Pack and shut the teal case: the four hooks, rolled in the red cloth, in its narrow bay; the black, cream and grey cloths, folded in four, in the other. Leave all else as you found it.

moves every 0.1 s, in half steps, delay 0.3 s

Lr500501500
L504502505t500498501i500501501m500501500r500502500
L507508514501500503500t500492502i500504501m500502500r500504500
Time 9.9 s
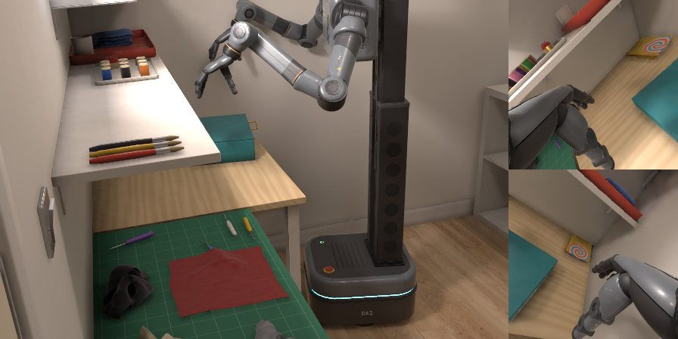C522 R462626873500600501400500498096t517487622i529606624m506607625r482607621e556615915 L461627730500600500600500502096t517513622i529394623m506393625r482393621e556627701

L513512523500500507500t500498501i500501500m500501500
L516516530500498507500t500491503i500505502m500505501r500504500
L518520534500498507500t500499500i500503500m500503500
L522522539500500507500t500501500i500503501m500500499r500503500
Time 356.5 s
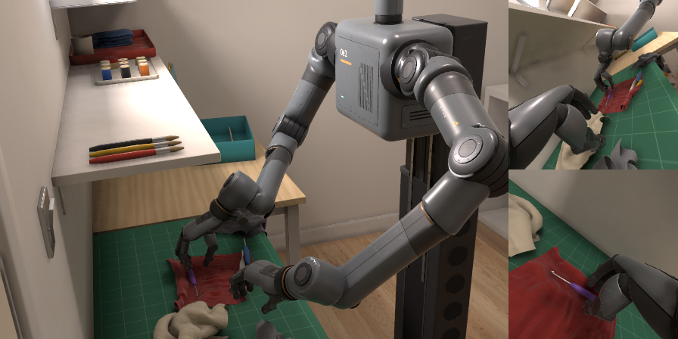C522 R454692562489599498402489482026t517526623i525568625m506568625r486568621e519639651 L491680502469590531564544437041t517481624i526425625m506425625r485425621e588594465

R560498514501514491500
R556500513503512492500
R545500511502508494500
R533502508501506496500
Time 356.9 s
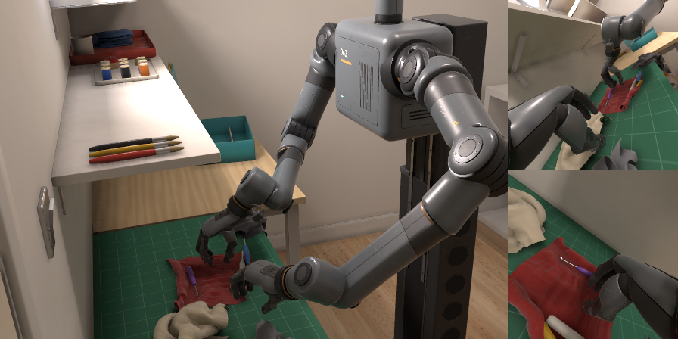C522 R467692565496600499400496494026t517526623i525568625m506568625r486568621e526642652 L491680502469590531564544437041t517481624i526425625m506425625r485425621e588594465

R519504503
R511510502
R506514502
R503516502e497498505
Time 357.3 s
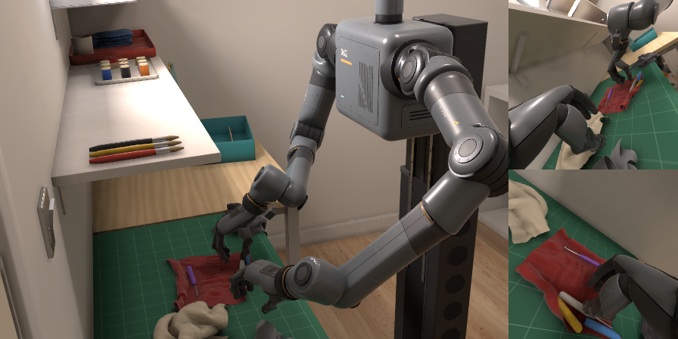C522 R476692567500600500400500500026t517526623i525568625m506568625r486568621e532644654 L491680502469590531564544437041t517481624i526425625m506425625r485425621e588594465

R502516501
R502514501
R502512501
R500512500
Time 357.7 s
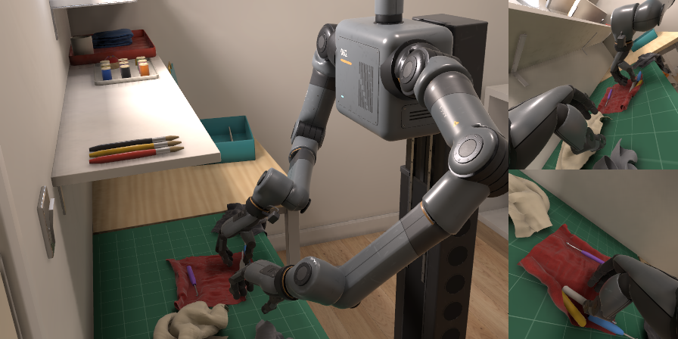C522 R477695568500600500400500500026t517526623i525568625m506568625r486568621e532644654 L491680502469590531564544437041t517481624i526425625m506425625r485425621e588594465

R500510500
R500506500
R500504500
hold
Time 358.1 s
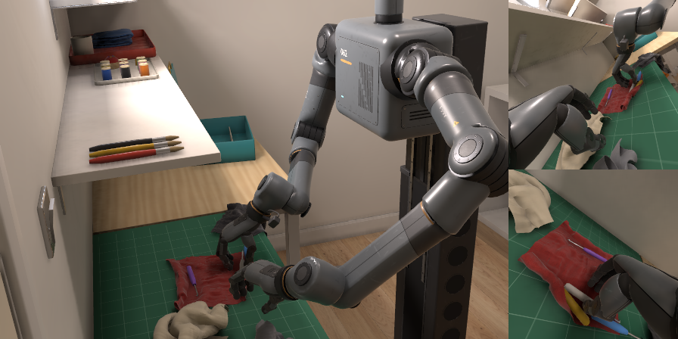C522 R478698568500600500400500500026t517526623i525568625m506568625r486568621e533644654 L491680502469590531564544437041t517481624i526425625m506425625r485425621e588594465

hold
hold
Rt500501500i500499500m500499500r500498500
R502500501t501505499i500497499m500498499
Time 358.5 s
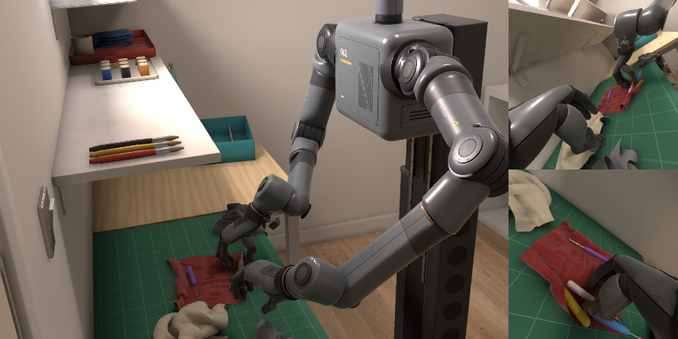C522 R478699568500600500400500500026t517526623i525568625m506568625r486568621e533644654 L491680502469590531564544437041t517481624i526425625m506425625r485425621e588594465

Rt500501500i500499500m500499500
Rt500504500i500498500m500499500
Rt500500501i500500501m500499501r500497500
hold
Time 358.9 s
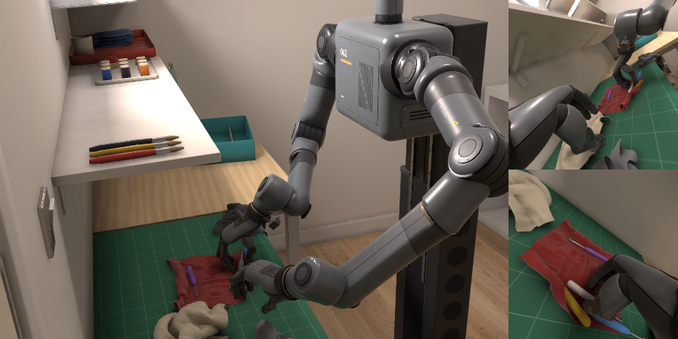C522 R478699568500600500400500500022t517528623i525566624m506566624r486567621e533644654 L491680502469590531564544437041t517481624i526425625m506425625r485425621e588594465

Rt500504499i500497499m500498499
Rt501509498i499494499m500496499
Rt501507498i500495499r500498500
R502500501t500497501i500500501m500500501
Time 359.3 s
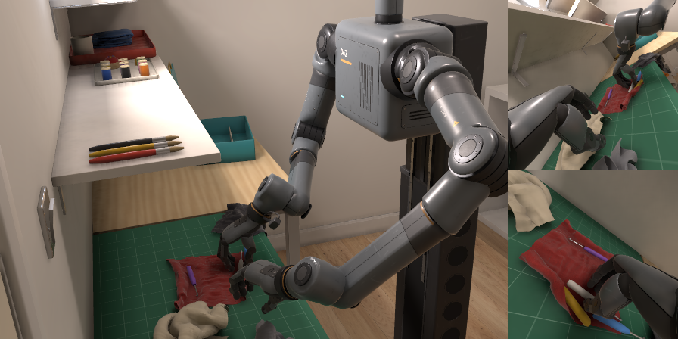C522 R478699568500600500400500500021t517529624i525566625m506566625r486564621e533644654 L491680502469590531564544437041t517481624i526425625m506425625r485425621e588594465

Rt500499500i500501500m500501500r500495500
Rt500503500i500498500m500499500r500499500
Rt500506499i500497499m500498499r500498500
Rt499498501i500499500m500498500
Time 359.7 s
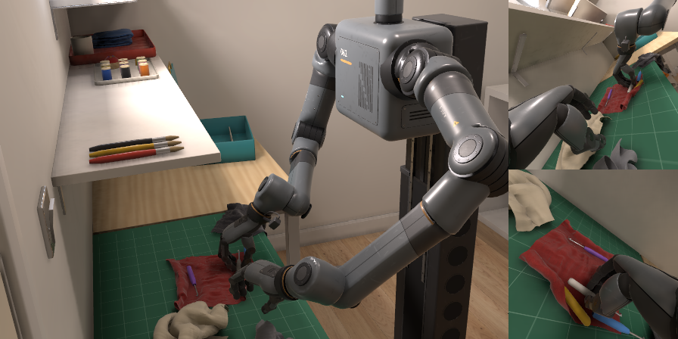C522 R478699568500600500400500500013t517533623i525562625m506563625r486562621e533644654 L491680502469590531564544437041t517481624i526425625m506425625r485425621e588594465

Rt500498501m500499500r500497500
R502500501t500502500i500498500
Rt501506498i500497499r500501500
Rm500499499r500498500
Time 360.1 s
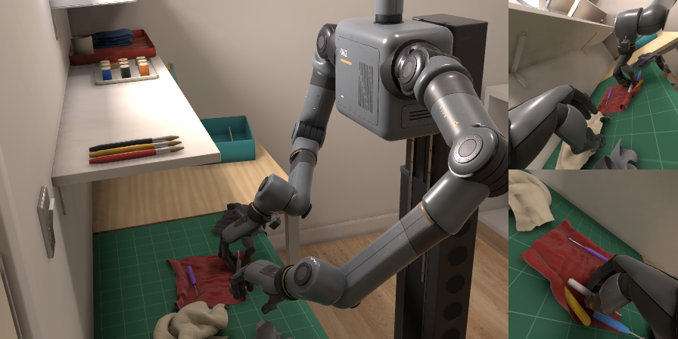C522 R478699568500600500400500500011t517534623i525561624m506562624r486560621e533644654 L491680502469590531564544437041t517481624i526425625m506425625r485425621e588594465

R500500500t500504499i500496499m500498499
Rm500497499
Rm500498500r500498499
Rt500504499
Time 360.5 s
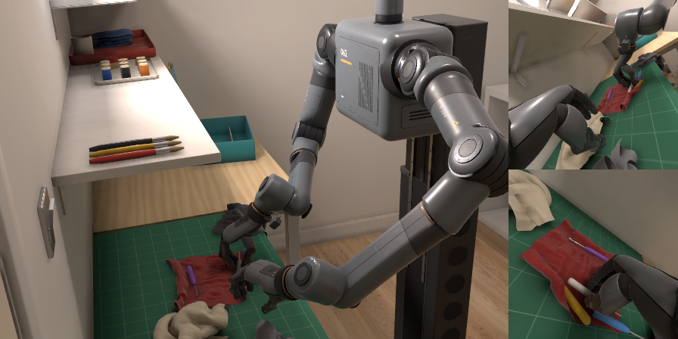C522 R478699568500600500400500500009t517536623i525561624m506562624r486558621e533644654 L491680502469590531564544437041t517481624i526425625m506425625r485425621e588594465

hold
Rt500505499
Rr500501500
hold
